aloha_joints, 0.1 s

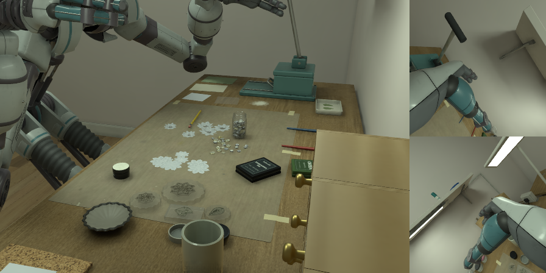R joints 39 38 54 142 52 -76 89, 543 -516 397, 88 46 -14, 48 -87 10, 110, tips 21 -14 152, 27 130 153, 6 104 151. L joints 71 49 -8 141 41 -82 130, 683 209 364, 63 -76 -20, -71 -65 26, 119, tips 21 13 152, 30 -130 154, 6 -130 154. Torso joints 282. Camera 885 -1115 451, -27 88 -39, 96 30 0
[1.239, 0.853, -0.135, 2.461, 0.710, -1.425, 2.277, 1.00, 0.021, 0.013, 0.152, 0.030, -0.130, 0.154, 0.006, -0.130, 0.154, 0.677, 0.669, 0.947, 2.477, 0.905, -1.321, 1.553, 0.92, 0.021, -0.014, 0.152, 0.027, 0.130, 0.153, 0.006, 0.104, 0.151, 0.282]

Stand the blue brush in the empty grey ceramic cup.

[1.239, 0.853, -0.135, 2.461, 0.710, -1.425, 2.277, 1.00, 0.021, 0.013, 0.152, 0.030, -0.130, 0.154, 0.006, -0.130, 0.154, 0.677, 0.669, 0.947, 2.477, 0.905, -1.322, 1.553, 0.71, 0.021, -0.014, 0.152, 0.022, 0.130, 0.153, 0.008, 0.055, 0.099, 0.282]
